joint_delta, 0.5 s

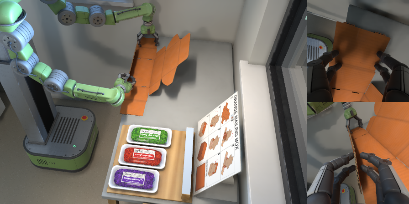R joints 6 -5 49 47 104 -112 57, 530 -14 851, 8 92 -38, 93 -20 -31, 11, tips 19 -15 145, 18 13 146, -18 13 147, -18 -13 146. L joints 21 23 41 33 41 -120 -146, 583 392 797, 0 0 -100, 97 25 0, 92, tips 18 53 147, 18 -54 147, -18 -51 147, -18 53 146. Torso joints 655. Base. Camera 824 -1263 2104, -8 66 -75, 99 13 1

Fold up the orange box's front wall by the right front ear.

R522458456564597472215515t500492501i500506500m500506500r500494500 L499489487511484521483483t500500500i500506500m500500502r500493500 T499 B500500500
